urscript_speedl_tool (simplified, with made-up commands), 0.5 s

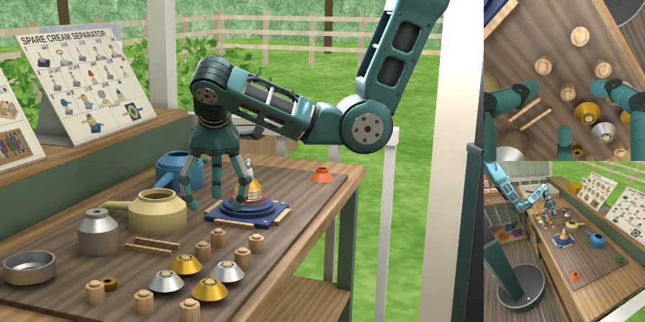R -48 367 1105, 0 100 0, 0 0 -100, 70, tips 0 -43 153, 38 22 153, -38 22 153. Base. Camera 491, 0 26 97, 100 0 0

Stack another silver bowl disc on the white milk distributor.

speedl(in_tool([0.039, 0.198, 0.084, 0.00, 0.00, -0.05]), a=5)
rq_move(134)
set_thumb([0.000, 0.000, 0.000])
set_index([0.000, 0.000, 0.000])
set_middle([0.000, 0.000, 0.000])
set_base([0.000, 0.000, 0.000])
